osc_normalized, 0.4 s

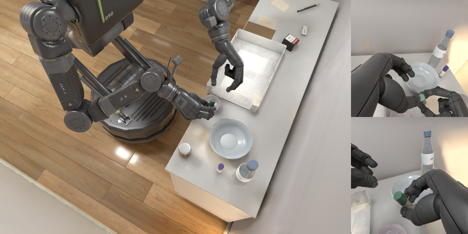R 540 -30 97, 49 57 -67, 86 -45 24, 12, tips 15 31 125, 24 57 126, 6 59 125, -9 41 57, -21 40 52. L 540 25 180, 16 -70 -70, -97 -25 3, 35, tips 15 -22 124, 24 -72 125, 6 -72 125, -10 -40 66, -21 -39 60. Camera 724 -383 880, -30 29 -91, 77 64 -5

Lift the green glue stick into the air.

[0.010, 0.057, 0.067, -0.057, 0.005, 0.051, 1.00, 0.000, 0.000, 0.000, 0.000, 0.000, 0.000, 0.000, 0.000, 0.000, -0.004, 0.015, -0.007, -0.004, 0.010, -0.010, -0.008, -0.031, -0.039, 0.016, -0.001, 0.001, 0.26, 0.000, 0.000, 0.000, 0.000, 0.000, 0.000, 0.000, 0.000, 0.000, 0.000, 0.000, 0.000, 0.000, 0.000, 0.000]
